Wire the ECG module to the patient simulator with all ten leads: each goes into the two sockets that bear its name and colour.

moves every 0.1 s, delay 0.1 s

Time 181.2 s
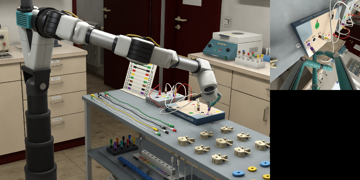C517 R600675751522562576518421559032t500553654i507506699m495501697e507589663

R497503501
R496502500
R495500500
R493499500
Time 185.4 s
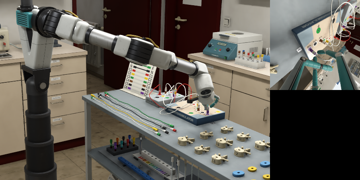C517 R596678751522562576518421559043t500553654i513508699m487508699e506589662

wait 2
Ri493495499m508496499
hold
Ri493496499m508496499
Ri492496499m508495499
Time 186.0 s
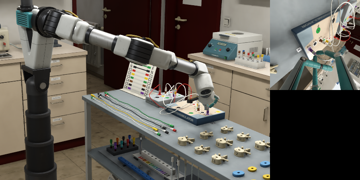C517 R596678752522562576518421559036t500553654i509505699m492505699e506588661

Rm508495498
Ri491496498m510494497
Ri488496496m512494495
Ri486497495m513495495
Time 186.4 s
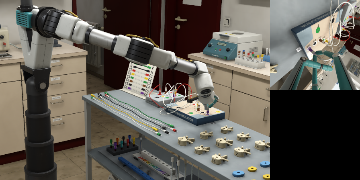C517 R596677752523561576518421559034t500553654i508503700m493503700e506588661

Ri486498495m513496495
hold
hold
R497506499
R497511497
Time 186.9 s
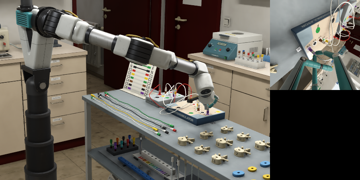C517 R596677751523561576518421559033t500553654i507504700m493503700e506589662

R496513497
R496512497499499500500m510494496
Ri490493496m510491496
Ri491491496
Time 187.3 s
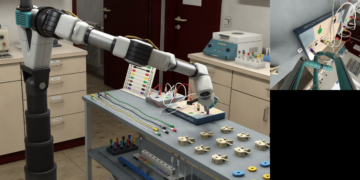C517 R596679751523561576517420558038t500553654i506509700m491509700e506590662

R497508500i492490496m511489495
hold
Rm508491497
hold
R496509499
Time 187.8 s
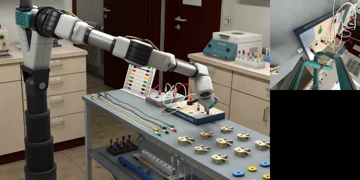C517 R596679751523560576517420558039t500553654i507509700m492509700e506591662

R496510498
R496510498
R496511497
hold
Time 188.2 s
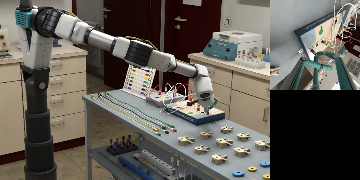C517 R596680750523560576517420558040t500553654i507510700m492510700e505591662

hold
hold
R497504501
R498499503498500501500
R499496504
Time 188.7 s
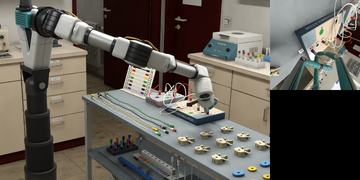C517 R596680750523560576517420558040t500553654i507510700m492510700e505591662

R499495504
R498496503
hold
Ri492496497
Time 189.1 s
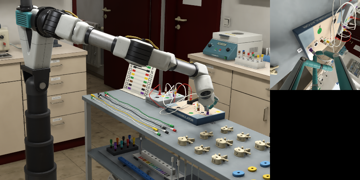C517 R596679751522561576517421559034t500553654i507504699m492503700e506590662

hold
Ri493496497m508496497
Ri505503500m497502500
Ri506504499m496503500
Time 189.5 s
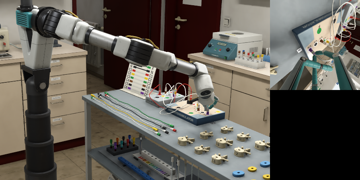C517 R596679752522562576517421559035t500553654i508504699m491503700e506590662

Rm494504500
Ri503502500m496502500
Ri500500501m501500500
Ri499500501
hold
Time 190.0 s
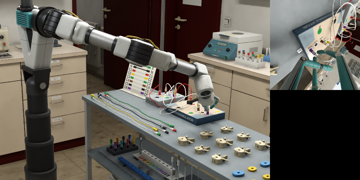C517 R596679752522562575517421559041t500553654i512507699m488506700e506590662

Rm501500500
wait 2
R497483497499501500500
R495467493498503500500
R491447490497506501500e493463471
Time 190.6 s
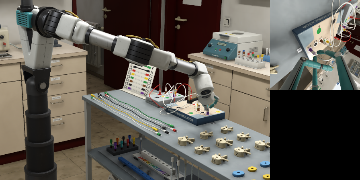C517 R596675750523562575518422560041t500553654i512507699m489506700e505587659

R484441492496508503500e490459468
R477451503494511506500e491463475
R471470515494513508500e493474484
R467483524494515509500
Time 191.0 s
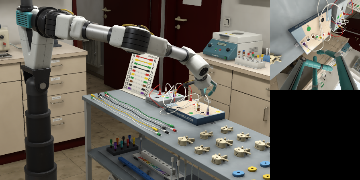C517 R590659750528569567530427562041t500553654i512507699m489506700e502573649

R464489529494516510500
R461492533494517511500
R459495536494519511500e505506510
R455496541493521512500e511509520
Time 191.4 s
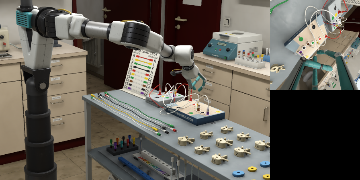C517 R577657760531577555551438559041t500553654i512507699m489506700e502571650

R449497547491524514500e517507533
R445496552490526516500e522501547
R442496554490528517500e525496560
R442497554490528517500e523494567
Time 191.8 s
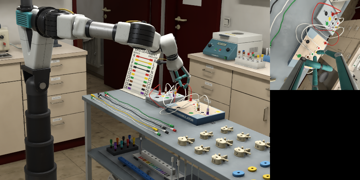C517 R559657776529588537577456545041t500553654i512507699m489506700e509572665

R442497553489528517500e520492574
R443496553489528518500e515493578
R443497553489528518500e510494582
R443497553490527518500e504495581
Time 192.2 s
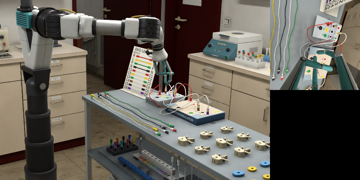C517 R538657793518597516596479519041t500553654i512507699m489506700e515569692

R442500552491527518500
R443502551494527518500
R444506550497527517500
R445510548501526517500e491515542
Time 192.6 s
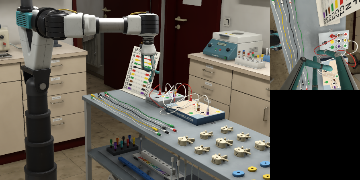C517 R517658811500600504599501487041t500553654i512507699m489506700e513570717

R445513547506526517500e492519531
R445516546509527516500e493523521
R445518545510527516500e494525514
R444518545510527516500
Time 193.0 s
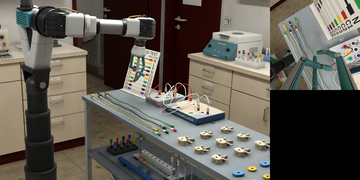C517 R497664829483597515588522457041t500553654i512507699m489506700e511577727

R444518545510527516500
R443519545510527516500
R444521545511526515500e489535511
R450525541509522513500e487534512
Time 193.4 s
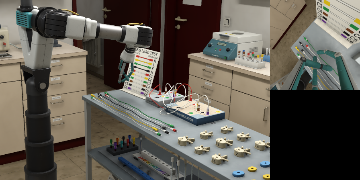C517 R479670844473591531567541438041t500553654i512507699m489506700e508585731

R462531533507516510500e486533512
R474534523504510506500e486530511
R485532514e488524508
R492524508e491516506
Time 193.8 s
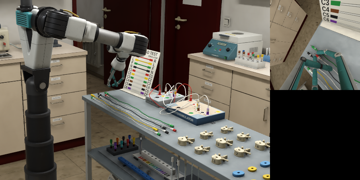C517 R466682856470585543548552430041t500553654i512507699m489506700e502598737

R496514504e495509503
R498506502
hold
R498500500
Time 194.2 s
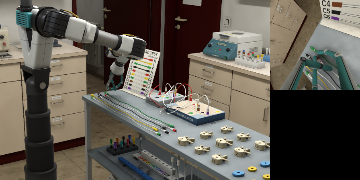C517 R465686857470585543548553430041t500553654i512507699m489506700e501601738

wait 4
R500500499
hold
hold
hold
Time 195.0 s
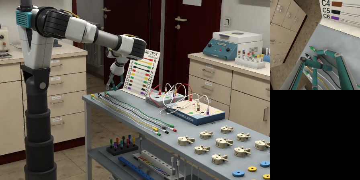C517 R465686857470585543548553430041t500553654i512507699m489506700e501601738

hold
R496504503
R494508506501500500500
R492513508
R492514509
